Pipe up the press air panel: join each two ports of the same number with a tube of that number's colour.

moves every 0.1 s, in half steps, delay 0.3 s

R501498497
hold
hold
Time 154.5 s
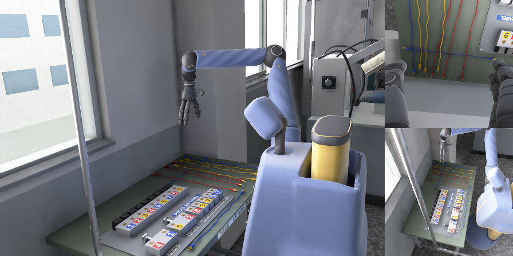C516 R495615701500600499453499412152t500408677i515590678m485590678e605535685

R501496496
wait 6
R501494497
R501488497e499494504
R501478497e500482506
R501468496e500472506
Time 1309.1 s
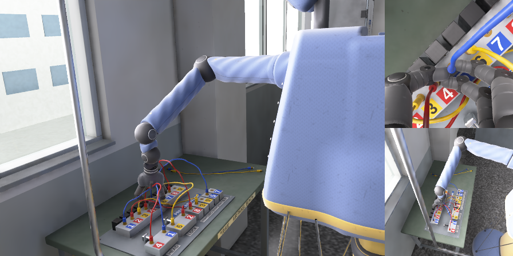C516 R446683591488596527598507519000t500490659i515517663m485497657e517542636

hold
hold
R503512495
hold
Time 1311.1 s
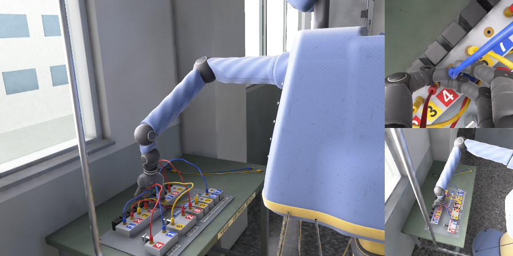C516 R445684592488596527598507519000t500491658i515516663m485497657e517543636

Rt500516490i500480489m500494496
R501500497t500510493i500485491m500500498
R501498497t500499498i500494495m500511502
Rt500491500i500501497m500519503
Rt500489501i500502498m500518504
R501496497t500490502
R501492497497500499500t500495501e503496503
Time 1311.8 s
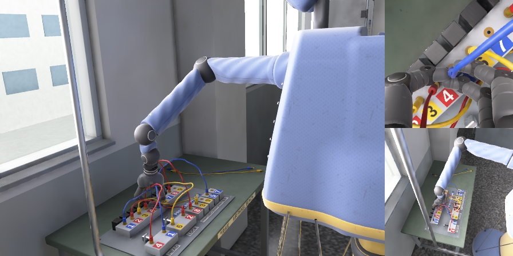C516 R445684592488596527598507519000t500489657i515516661m485503657e517543636

R501482497491500499500t500499500e515490516
R502470499485502498500t500502500
R504468501482502497500
R504472501482500497500t500501500
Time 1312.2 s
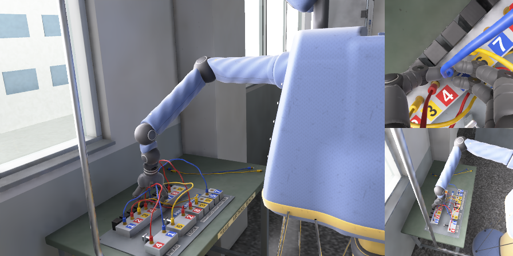C516 R445684592489596525598507519017t500479659i515518660m485518660e519541638

R501482497
R499492498
hold
hold
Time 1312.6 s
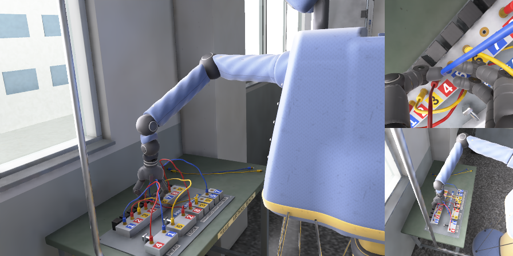C516 R446678592491599513598507517015t500480659i515518660m485518660e526539643

hold
hold
hold
R502498499
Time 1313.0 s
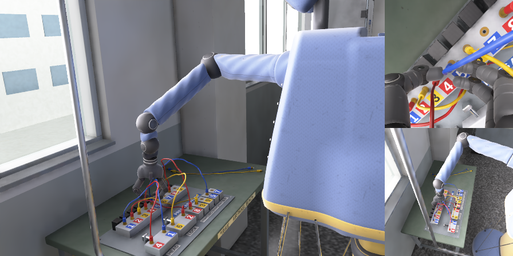C516 R446678592491599513598507517015t500480659i515518660m485518660e526539643

hold
hold
hold
R497494490497500499500t500505500i500495500m500495500
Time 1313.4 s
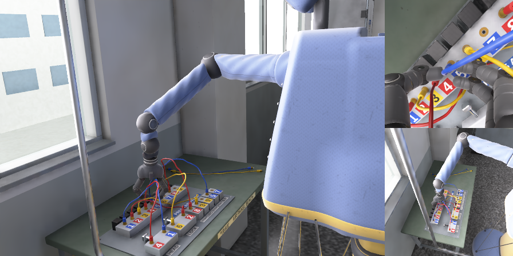C516 R446678592491599513598507517015t500480659i515518660m485518660e526539643

R493492485
R495494489i500495500m500495500
Rt500504500i500495500m500495500
R501498497i500495500m500495500
R502500499t500504500i500495500m500495500
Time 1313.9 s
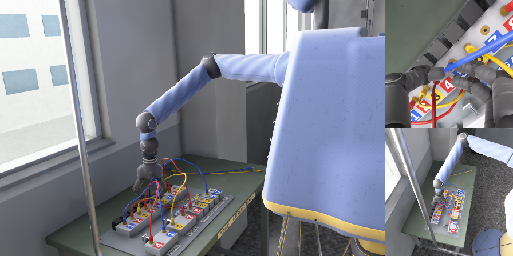C516 R445677590491599511598506517007t500485659i515514660m485514660e525539642

R503504501t500504500i500495500m500495500
R505508503t500504500i500495500m500495500
R506514505t500504500i500495500m500495500
R506520505t500501499i500498499m500498499
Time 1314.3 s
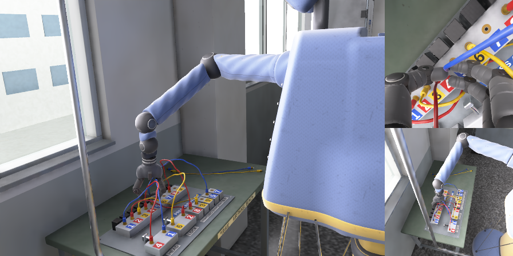C516 R445677591491599511598507517000t500488659i515509660m485509660e525539643

R507528502t500505497i500496498m500497497
R508532500t500508496i500493497m500495496
R506532498t500509497m500495497
R503534497497500499500
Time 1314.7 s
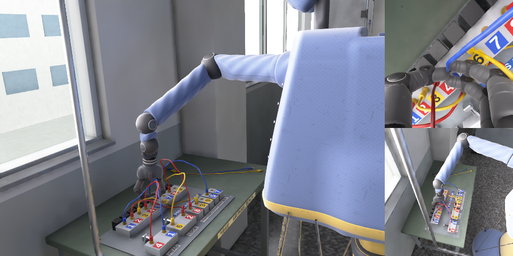C516 R445679592491599512598507517000t500489657i515507659m485504660e526540643

R503528497
R506530498
hold
hold
